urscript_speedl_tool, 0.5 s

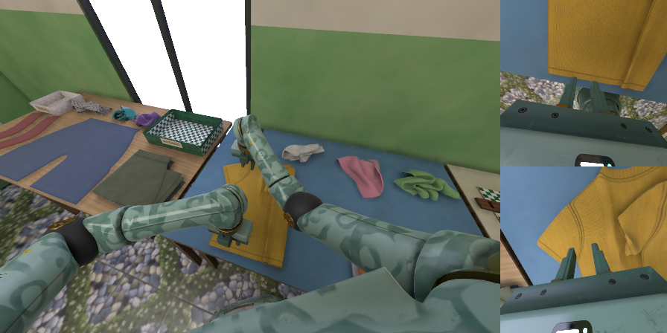R -9 519 461, -1 99 15, 94 5 -33, 30. L -52 524 168, -1 100 -1, 95 0 -32, 26. Base. Head -14 49. Camera 1378, 0 75 66, 100 0 0

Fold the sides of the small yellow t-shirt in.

speedl(in_tool([0.000, 0.000, 0.000, 0.00, 0.00, 0.00]), a=5) # right
rq_move(185) # right
speedl(in_tool([0.000, 0.000, 0.000, 0.00, 0.00, 0.00]), a=5) # left
rq_move(194) # left
set_base([0.096, 0.131, -0.006])
set_head([0.00, 0.00])
